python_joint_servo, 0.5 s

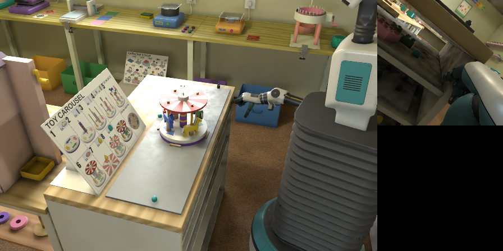R joints 1 7 100 44 -29 -39, 530 -192 678, 54 19 -82, 77 26 57, 72, tips 15 -12 123, 16 106 124, 6 44 74, -10 40 66, -21 39 59. Torso joints 264. Base. Camera -46 1237 1652, 43 -69 -58, -85 -53 0
arm.servo_j([0.018, 0.124, 1.741, 0.776, -0.499, -0.687])
arm.gripper.move(0.072)
arm.move_thumb(0.015, -0.012, 0.123)
arm.move_index(0.016, 0.106, 0.124)
arm.move_middle(0.006, 0.044, 0.074)
arm.move_ring(-0.010, 0.040, 0.066)
arm.move_little(-0.021, 0.039, 0.059)
torso.move(0.264)
base.move(0.000, 0.000, 0.000)

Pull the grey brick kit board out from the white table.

arm.servo_j([0.055, 0.122, 1.693, 0.792, -0.494, -0.708])
base.move(0.000, 0.000, -0.001)
